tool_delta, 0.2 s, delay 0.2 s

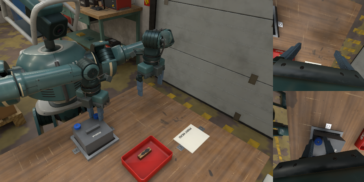R -158 508 534, 0 100 0, 91 0 -41, 33. L 59 451 649, 1 100 1, 73 -1 69, 110. Base. Camera 586, 0 59 81, 100 0 0

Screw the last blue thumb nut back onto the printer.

R500500500500501388500 L500500500
